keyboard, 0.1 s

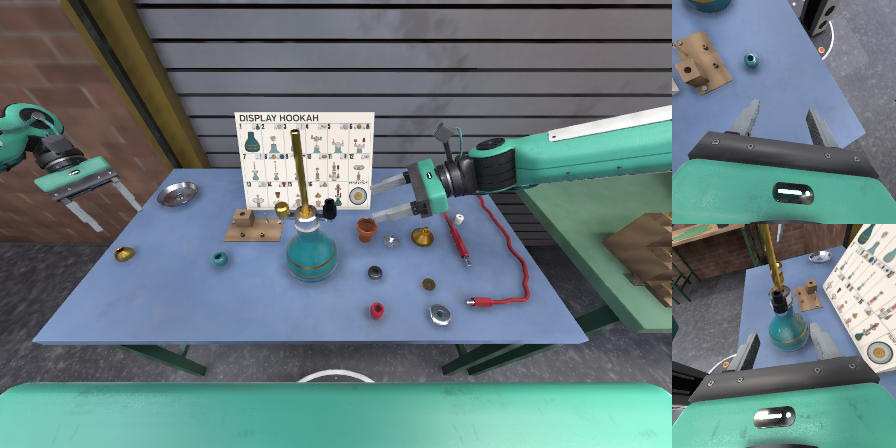R 87 315 343, -89 45 4, 5 1 100, 75. L -498 371 355, 46 81 -36, -62 0 -78, 70. Base. Head 0 48. Camera 543, 0 75 67, 100 0 0

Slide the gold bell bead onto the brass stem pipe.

L> a15 f18 w1 k1 q3 l1
